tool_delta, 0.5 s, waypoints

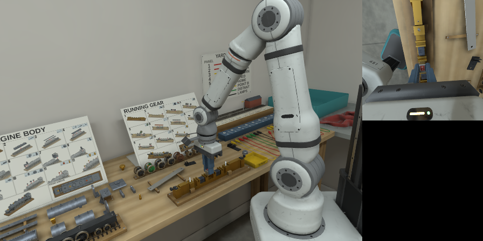R 65 479 783, 0 100 0, -54 0 84, 16. Base. Camera 1403, -3 33 94, 100 9 0

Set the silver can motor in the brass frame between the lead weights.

R500500515500500500484 B500500500
